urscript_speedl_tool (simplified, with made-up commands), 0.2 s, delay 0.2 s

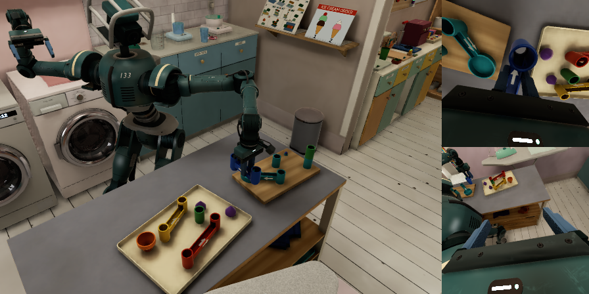R -728 416 1209, 51 55 -66, -77 -5 -63, 110. L 107 740 904, 0 100 0, -74 0 -68, 26. Base. Camera 889, 1 57 82, 100 -1 0

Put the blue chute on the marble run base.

right: speedl(in_tool([0.000, 0.000, 0.000, 0.00, 0.00, 0.00]), a=5)
right: rq_move(0)
left: speedl(in_tool([-0.024, -0.096, 0.010, -0.01, 0.00, 0.72]), a=5)
left: rq_move(254)
set_base([0.000, 0.000, 0.00])
